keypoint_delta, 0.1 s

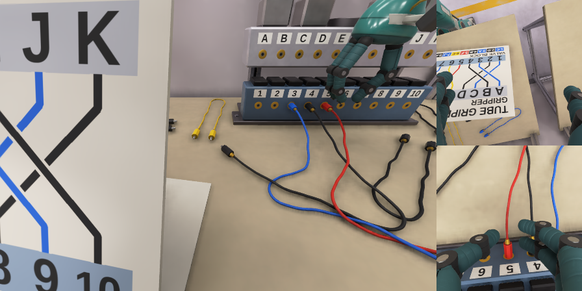R 267 99 319, -6 100 0, -100 -6 3, 22, tips 0 -20 145, 12 19 147, -12 19 147. L -449 -168 70, -1 100 -1, -95 -1 30, 126, tips 0 75 145, 12 -74 147, -12 -74 147. Base. Head 0 36. Camera 202, 0 58 81, 100 0 0

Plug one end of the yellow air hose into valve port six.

R491500500504501494496500508t500499500i500500500m500501500 L500500500
